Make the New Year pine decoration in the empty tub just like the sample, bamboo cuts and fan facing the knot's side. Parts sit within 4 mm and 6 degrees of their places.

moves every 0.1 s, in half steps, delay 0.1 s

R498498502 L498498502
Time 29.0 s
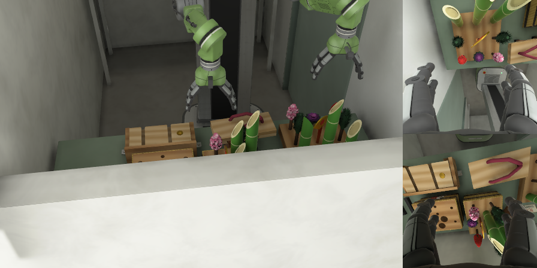C544 R502739532500600500600500499126t518426647i518574647m482574647r482426647e485692606 L606730556500600500400500501126t518574647i518426647m482426647r482574647e583688628

R498494502 L498494502
R498480504e500482498 L498480502e500482496
R498462504e500466498 L498464504e500466498
R498448504e500452496 L498448504e500452496
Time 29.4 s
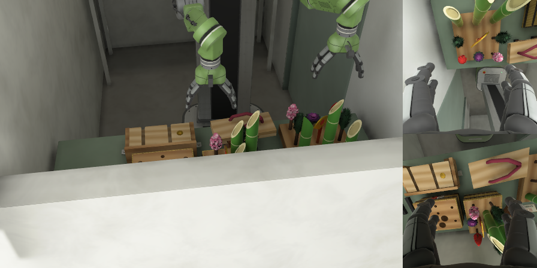C544 R502737532500600500600500499126t518426647i518574647m482574647r482426647e485691606 L606728556500600500400500501126t518574647i518426647m482426647r482574647e583687627

R498446504e500448496 L498444504e500450496
R498446502e500448496 L498444502e500450496
R498450502e500452496 L498452502e500454496
R498454502e500454496 L498456502e500456496
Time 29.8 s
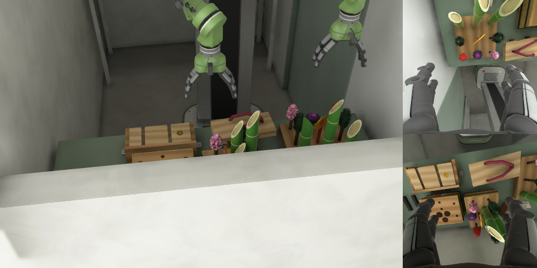C544 R502726532500600500600500499126t518426647i518574647m482574647r482426647e485681606 L606717556500600500400500501126t518574647i518426647m482426647r482574647e583677627

R498462502e500458498 L498460502e500460498
R498474504e500466498 L498472504e500470498
hold
R498496504
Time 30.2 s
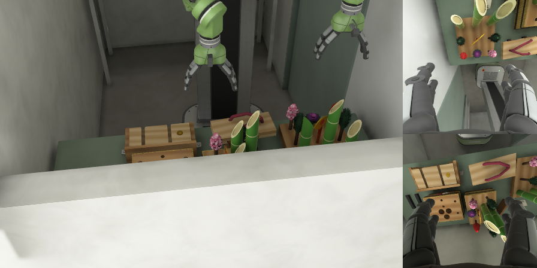C544 R502720532500600500600500499126t518426647i518574647m482574647r482426647e485672606 L606710556500600500400500501126t518574647i518426647m482426647r482574647e583669628

hold
hold
hold
B501499499
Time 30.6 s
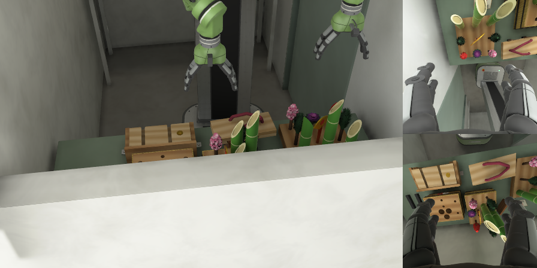C544 R502720532500600500600500499126t518426647i518574647m482574647r482426647e485672606 L606711556500600500400500501126t518574647i518426647m482426647r482574647e583668628

B507496494
L498496502 B515490485
B525483476
B532476468
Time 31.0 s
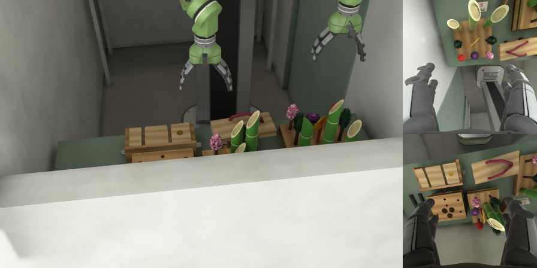C544 R496719530499600500600501497126t518426647i518574647m482574647r482426647e482672604 L601710552500600499400500503126t518574647i518426647m482426647r482574647e580668624

B539472462
B544468457
B548466454
B549464453
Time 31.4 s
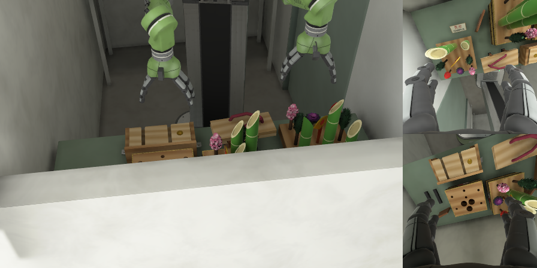C544 R465720516500600500599500485126t518426647i518574647m482574647r482426647e462672594 L571711525500600500401500515126t518574647i518426647m482426647r482574647e561668603

B548465453
B545466455
B541470458
B536474464
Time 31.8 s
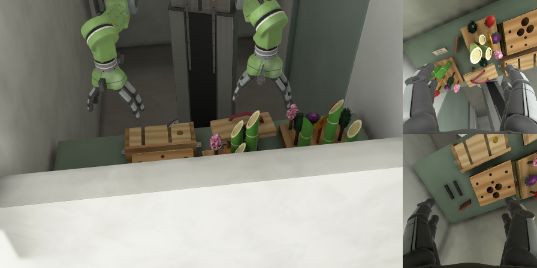C544 R428720506500600500596500473126t518426647i518574647m482574647r482426647e435672583 L534711501500600500404500527126t518574647i518426647m482426647r482574647e535668579

B530479471
B522485479
B512492488
hold
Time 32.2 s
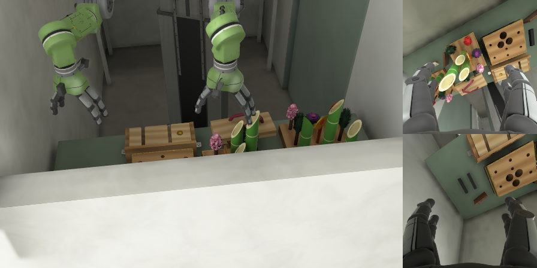C544 R405720502501600500594500465126t518426647i518574647m482574647r482426647e416672579 L510710490501600500406501535126t518574647i518426647m482426647r482574647e515668566

hold
hold
hold
hold
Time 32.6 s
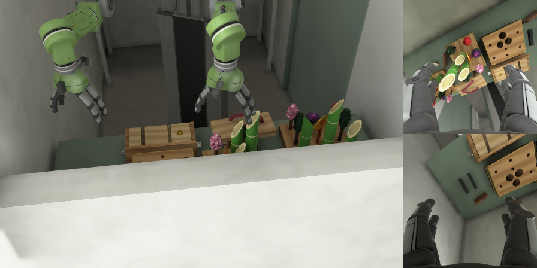C544 R406719504500600500594500465126t518426647i518574647m482574647r482426647e415672579 L512710491500600500406500535126t518574647i518426647m482426647r482574647e514668565

hold
hold
hold
hold
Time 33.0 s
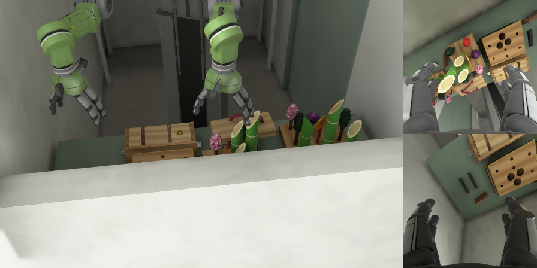C544 R405720503500600500594500465126t518426647i518574647m482574647r482426647e415672578 L511711489500600500406500535126t518574647i518426647m482426647r482574647e514668564

hold
R493498517500502500500 L516498512500506500500t500498500i500502500m500502500r500498500
R482500529500504500500 L531500518500512500500t500492500i500508500m500508500r500492500
R469500549500508500500 L551502530500522500500t500488500i500512500m500512500r500488500
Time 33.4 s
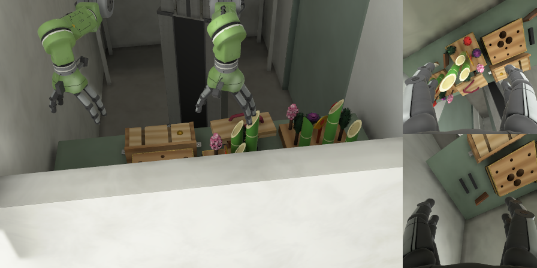C544 R404719505500600500593500464126t518426647i518574647m482574647r482426647e415672579 L513710491500600500407500538126t518573647i518427647m482427647r482573647e514668565

R460498567500512500500e493510523 L568504542500530500500t500489500i500511500m500511500r500489500e525530526
R456498579500514500500e485522559 L579508553500534500500t500491500i500511500m500511500r500489500e527536531
R456498579498512501500 L585514557500536500500t500494500i500511500m500511500r500489500e527534538
R462500566500510500500 L582522560500538500500t500496500i500511500m500511500r500489500
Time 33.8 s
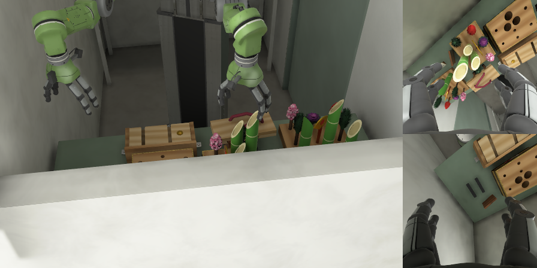C544 R397719515500600500591500458126t518426647i518574647m482574647r482426647e412676589 L525712497500600500416500553104t518560647i518440647m482440647r482560647e519674571

R473500546502508499500 L576528562499538498500t500495500i500511500m500511500r500489500
R483500526 L570536564501538497500t500493500i500511500m500511500r500489500
R490500514502502499500 L567538565502538499500t500492500i500511500m500511500r500489500
R494500508 L563540566502538499500t500492500i500512500m500512500r500488500
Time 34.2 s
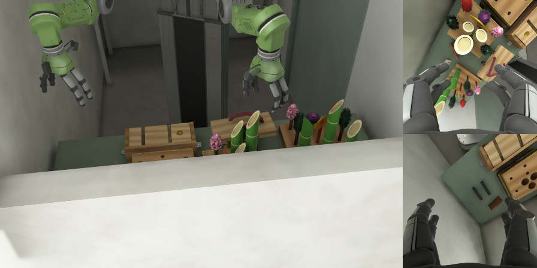C544 R391719526500600499588500453126t518426647i518574647m482574647r482426647e411679597 L543718512500600499436500577081t518552647i518455647m482455647r482545647e523681581

L563540568500538500500t500491500i500505500m500505500r500495500
L562542571502540499500t500491500i500505500m500505500r500495500
L562542571501540497500t500491500i500504500m500504500r500496500e500526540
L561542569501538497500t500499500i500502500m500502500r500498500e497516539
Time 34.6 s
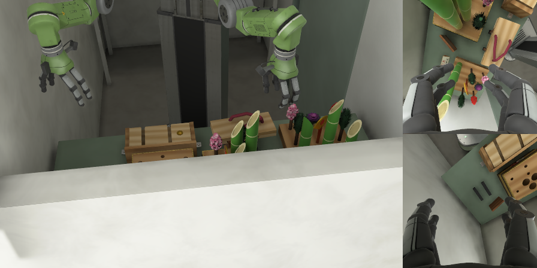C544 R391719526500600500588500452126t518426647i518574647m482574647r482426647e410679598 L556727525499600500459500591062t518541647i518463647m482463647r482537647e524690590

L561542567500538500500t500490499i500517497m500517497r500483497e496514535
L559542567500540500500t500498500i500501500m500501500r500499500
L559542567499540498500t500492499i500509498m500509498r500491498e498524526
L561544567499540498500t500499500i500493501m500493501r500507501
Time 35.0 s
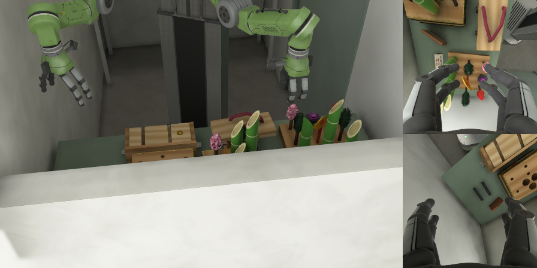C544 R391720526500600500588500452126t518426647i518574647m482574647r482426647e410679598 L567735537499600499482500598046t518534647i518473646m482473646r482527646e524694597

L561546567501538497500t500499500
L560548565501538497500t500502500i500494501m500494501r500506501
L559552561499540498500t500501500
L557560555500540500500
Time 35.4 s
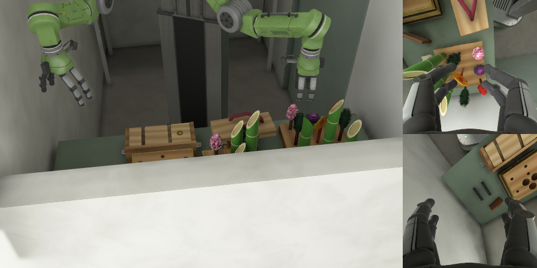C544 R391719526500600500588500452126t518426647i518574647m482574647r482426647e410679598 L581746552499600499513501599051t518534646i518467647m482467647r482533647e524700601

L554570546502538499500
L548582531501536497500
L540588519499532498500
L527580506499524498500
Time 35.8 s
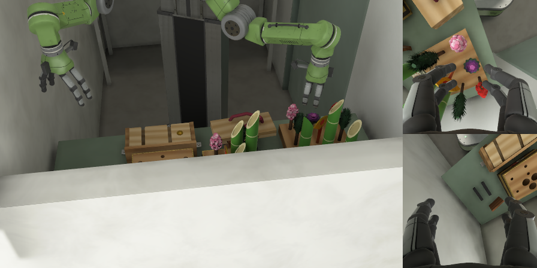C544 R391719526500600500588500452126t518426647i518574647m482574647r482426647e410679597 L592762560499600500538501592052t518534646i518466647m482466647r482534647e528707601

L517564501499514498500
L508542498
L502526499499502498500
L498514501
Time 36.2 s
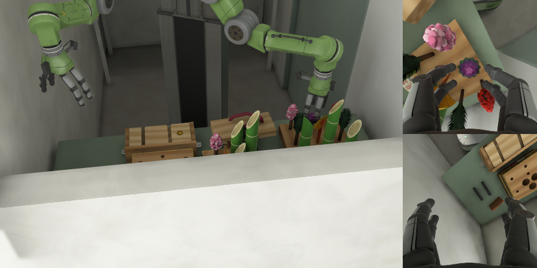C544 R391719526500600500588500452126t518426647i518574647m482574647r482426647e410679597 L596773560499600500546501589052t518534646i518466647m482466647r482534647e530711600

L498508501
hold
hold
hold
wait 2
